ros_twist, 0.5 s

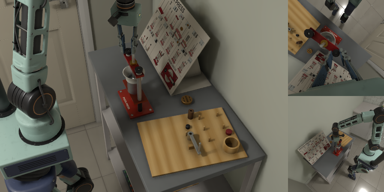R 404 209 240, 0 0 -100, -80 60 0, 28. Base. Camera 82 -848 1089, 24 66 -71, 94 -35 -1

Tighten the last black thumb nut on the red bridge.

twist: {linear: {x: 0.000, y: 0.000, z: -0.001}, angular: {x: 0.00, y: 0.00, z: 0.76}}
gripper: {position: 0.043}
cmd_vel: {linear: {x: 0.000, y: 0.000}, angular: {z: 0.000}}
